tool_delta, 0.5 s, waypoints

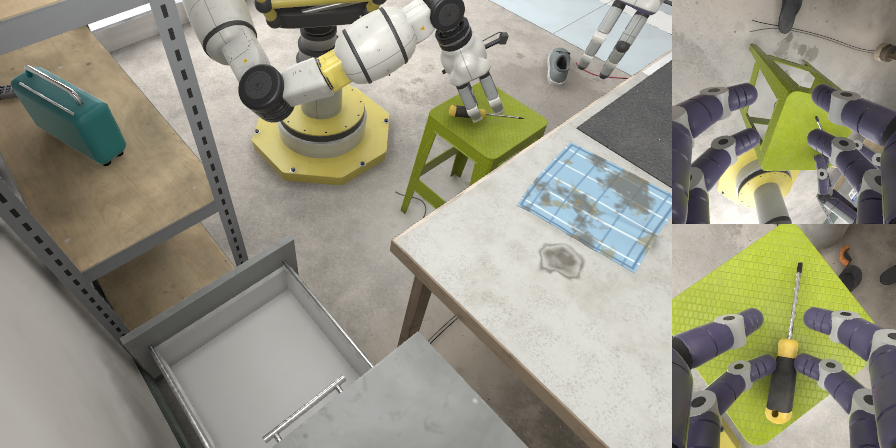R 418 889 1083, 51 86 1, 4 -1 -100, 43, tips 30 -35 235, 29 34 235, -29 24 233, -29 -22 231. L 702 774 1115, -25 94 -22, -51 -32 -80, 60, tips 30 43 235, 29 -43 235, -29 -43 235, -29 42 235. Camera 1076, 0 80 60, 100 1 0

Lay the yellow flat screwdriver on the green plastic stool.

R500498504501500500499t500500500i500500499m500489496r500511496 L500500500500500500501t500500500i500500500m500500500r500500500
